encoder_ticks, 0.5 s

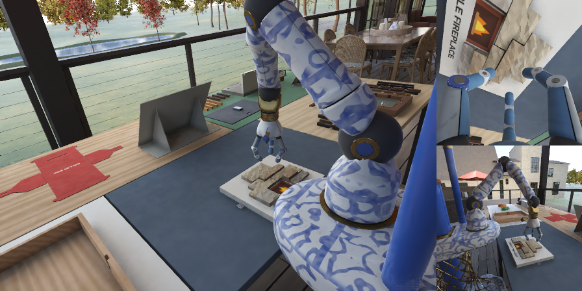R joints -11 38 -44 121 45 37 -61, 417 -172 102, 3 -2 -100, 100 -6 3, 54, tips 0 -36 147, 30 17 147, -30 17 147. Torso joints 583. Base. Camera -72 534 600, 65 -61 -46, -71 -69 -10
1928,2479,1552,3425,2561,2464,1354,54,0,-36,147,30,17,147,-30,17,147,583,0,0,2048

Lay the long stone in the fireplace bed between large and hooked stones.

1822,2284,1473,3549,2564,2296,1326,70,0,-43,147,37,21,147,-36,21,147,583,0,0,2048
